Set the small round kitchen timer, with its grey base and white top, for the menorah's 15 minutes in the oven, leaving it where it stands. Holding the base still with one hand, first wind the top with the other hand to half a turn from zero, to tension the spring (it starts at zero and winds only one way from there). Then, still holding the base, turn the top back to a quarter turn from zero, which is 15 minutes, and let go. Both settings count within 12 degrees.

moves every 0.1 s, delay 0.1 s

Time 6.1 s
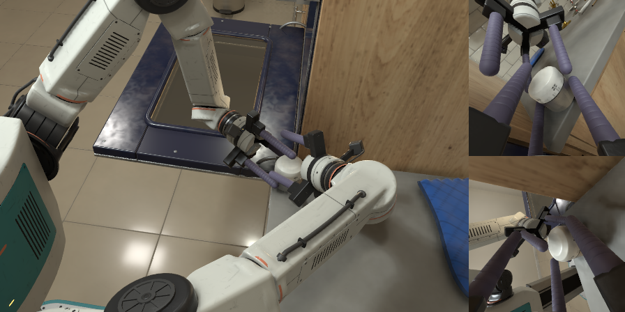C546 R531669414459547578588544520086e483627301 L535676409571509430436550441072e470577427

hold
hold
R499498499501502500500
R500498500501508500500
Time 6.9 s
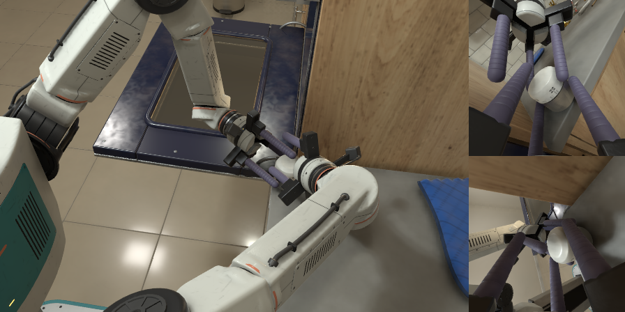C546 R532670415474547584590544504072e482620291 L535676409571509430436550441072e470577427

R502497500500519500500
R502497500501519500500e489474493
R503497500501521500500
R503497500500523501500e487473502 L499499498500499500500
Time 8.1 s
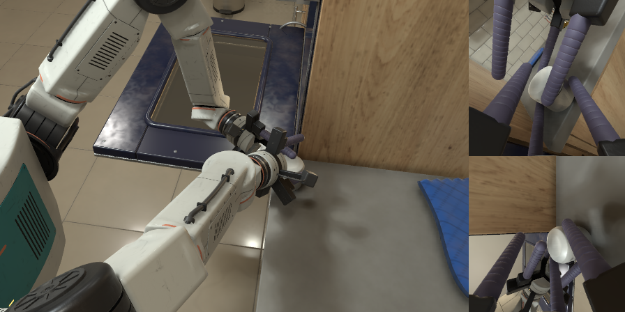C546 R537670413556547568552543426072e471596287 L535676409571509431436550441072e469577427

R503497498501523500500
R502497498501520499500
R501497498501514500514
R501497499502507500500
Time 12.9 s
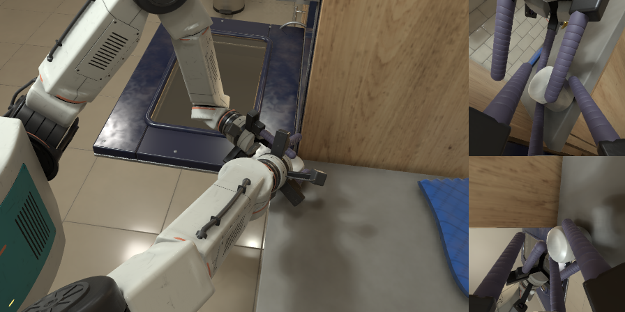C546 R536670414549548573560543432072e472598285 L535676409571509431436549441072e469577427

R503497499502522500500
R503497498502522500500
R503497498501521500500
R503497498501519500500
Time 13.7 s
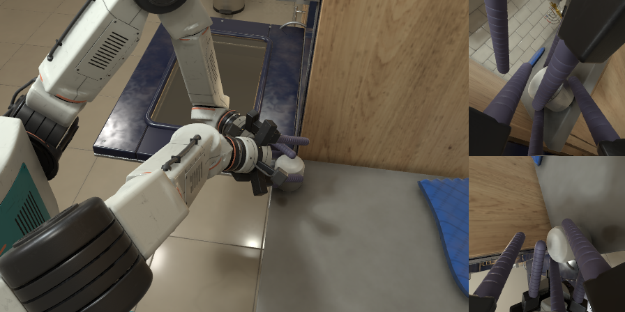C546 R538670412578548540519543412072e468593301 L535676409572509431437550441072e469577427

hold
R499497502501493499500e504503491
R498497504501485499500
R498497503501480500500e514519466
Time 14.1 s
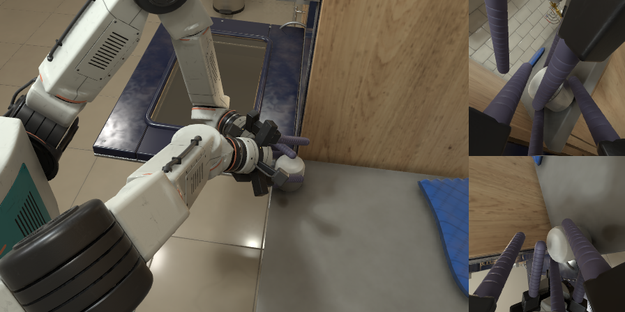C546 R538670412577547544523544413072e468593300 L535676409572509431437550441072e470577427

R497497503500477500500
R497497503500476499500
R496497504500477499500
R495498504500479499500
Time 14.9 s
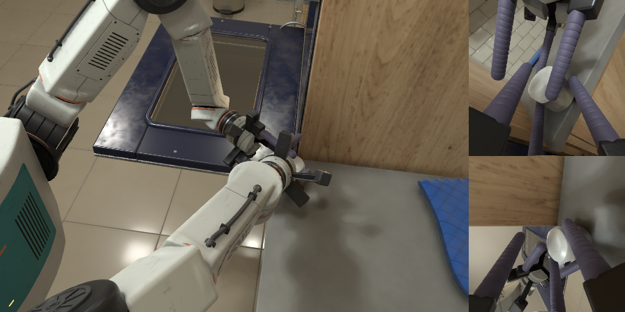C546 R536670414535547581570545444072e471598284 L535676409572509431437550441072e469577427

R495497502500479499500e508512507
R495497502501478499500e513521505
R494498501501478500500e516529505
R494498501501479500500e516532507
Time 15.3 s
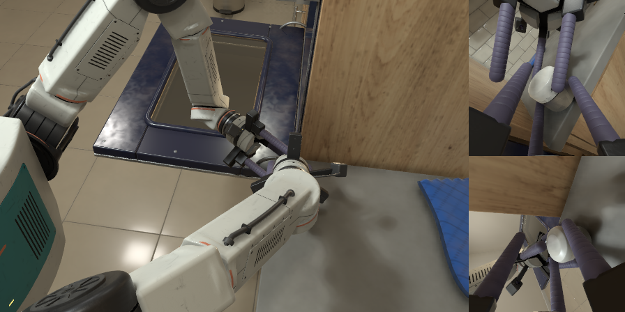C546 R534670415508547588584544469072e474601287 L535676409572509431437550440072e469577427

R495498501501480500500e514531512
R495497501501481500500e512530517
R494498500501481500500e511533520
R495498500501481500500e509534527
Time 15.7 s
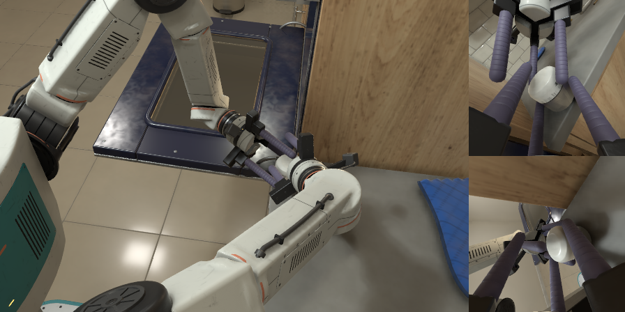C546 R533670414480548586590544496072e479613291 L535676409572509431437550440072e469577427

R495498499501482500500e507533532
R496498499501486500500e504528529
Re503517517
R497498500
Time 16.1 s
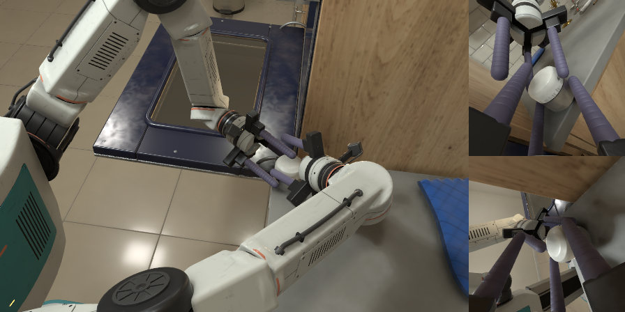C546 R532670414459548578588544519072e482624302 L535676409572509431437550440072e469577427

hold
hold
R498498500500499500514
hold
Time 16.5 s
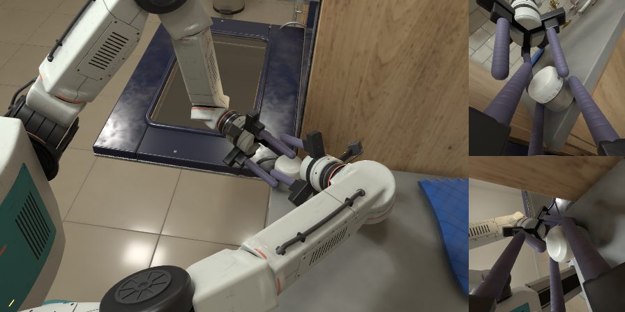C546 R531670414459547578588544520072e482625302 L535676409572509431437550441072e469577427

hold
hold
L499499499500500500518
R498499499
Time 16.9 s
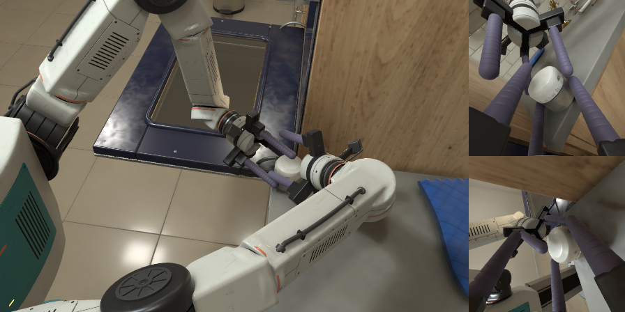C546 R531669414458548577587544521086e482625303 L535676409571509431436550441072e469577427

hold
hold
L499498499
hold
R500497496 L497498501
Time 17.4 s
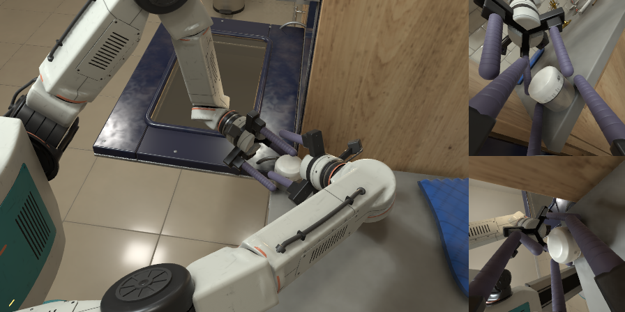C546 R531669414458547577587544521086e482625303 L535676409571509431436550441090e469577427

R503494491 L492497506
R506490485500501500500 L487494511501500500500
R508487479 L482492515502500501500e493494500
R509485476499501499500 L480491517503500503500e491492495
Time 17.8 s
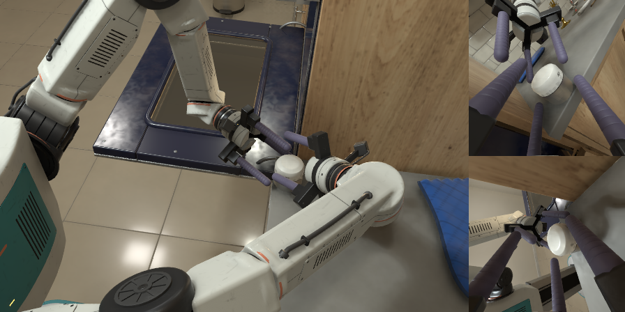C546 R534667410458547578588544520086e482624301 L531674413571510431436550441090e468576428

R509484475498503499500 L480490517504500504500e489490491
R508484477497503499514 L481489517505500505510e489489486
R507485478496503498500 L483489516506500506500e490489480
R506485479496504498530 L484489515507500508526e490490474
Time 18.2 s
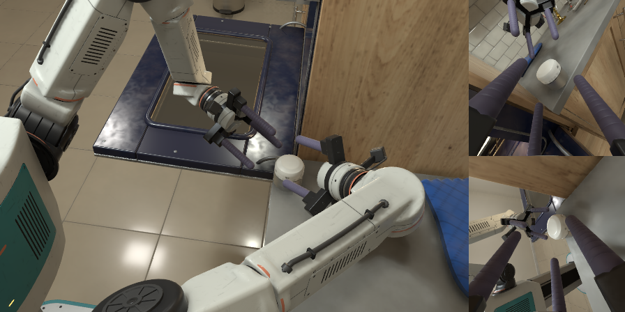C546 R538660400462551577589543515086e481619295 L523670421571519432433549444090e462571424

R505485479495505498500 L484489513509500509500e490490468
R503487481495505498500 L486489511509501509500e492493467
R501490486496504498500 L490491508507501507500
R501494491497503498500 L494494505505500505500
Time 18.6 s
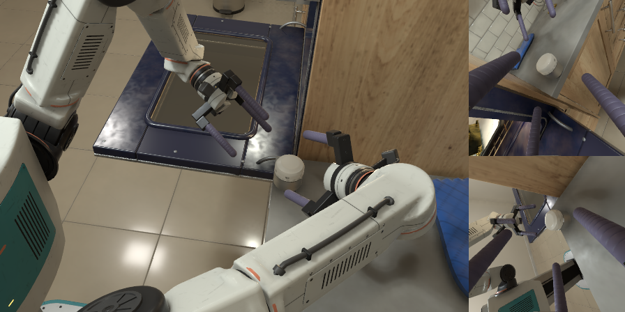C546 R541654391470558576591541505116e478610288 L516666427566538436426546451116e456566408

R500497497
L499499500
hold
hold
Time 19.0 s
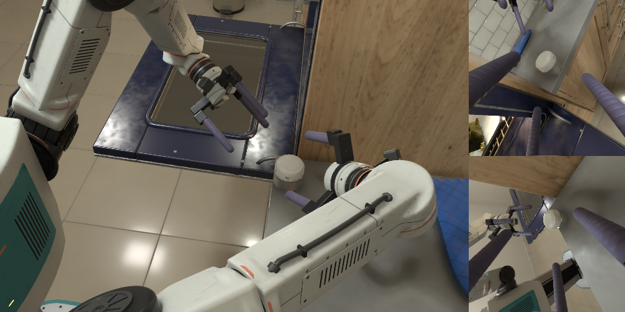C546 R541654390472559575592540503116e477608287 L516665428566541436425545452116e456565406

hold
hold
hold
hold
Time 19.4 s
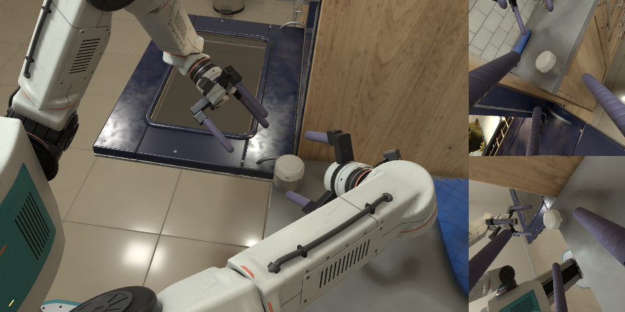C546 R541654390472559576592540503116e477608287 L516665428566541436425546452116e456565406

hold
hold
hold
hold
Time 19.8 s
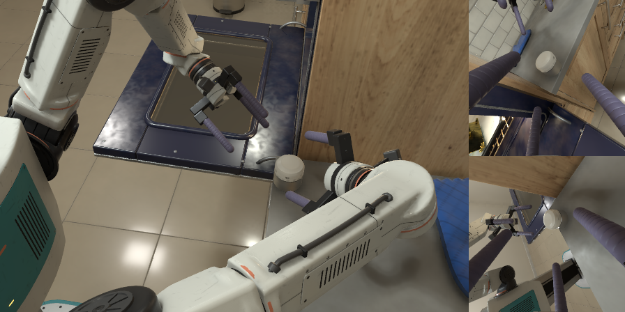C546 R541654390472559576592540503116e477608287 L516665428566541436425546452116e456565406

done
